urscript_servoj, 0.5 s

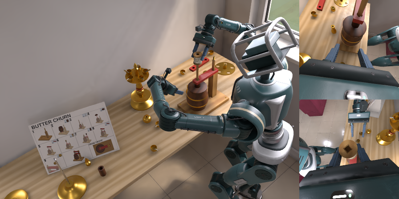R joints 91 54 -56 110 -60 80 -19, 404 -118 1180, 9 70 -71, 99 -12 0, 46. L joints 101 29 -105 82 -35 65 -75, 474 7 1016, -27 -66 -70, -92 38 0, 58. Torso joints 373. Base. Camera -118 1071 2141, 43 -58 -70, -86 -50 -11
servoj([1.5894, 0.9486, -0.9730, 1.9245, -1.0455, 1.3996, -0.3373]) # right
rq_move(149) # right
servoj([1.7662, 0.5040, -1.8254, 1.4253, -0.6163, 1.1302, -1.3037]) # left
rq_move(121) # left
set_torso([0.373])
set_base([0.000, 0.000, 0.0000])

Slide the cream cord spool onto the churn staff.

servoj([1.5121, 0.9834, -0.9893, 1.9706, -1.0771, 1.3461, -0.3727]) # right
rq_move(172) # right
set_base([0.000, 0.000, -0.0001])
